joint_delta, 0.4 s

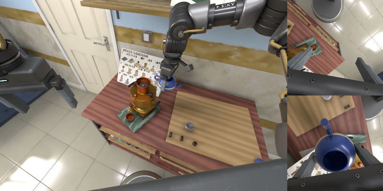R joints 115 22 -116 100 -71 21 115, 536 -189 1132, -1 -1 -100, -77 64 0, 93. L joints 142 36 -95 138 -73 47 -162, 325 207 1301, 0 0 -100, 0 100 0, 110. Torso joints 847. Camera 127 -10 1539, 64 -9 -77, -13 -99 0

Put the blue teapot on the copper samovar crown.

R490335481283502581558494 L499499500500501499501500
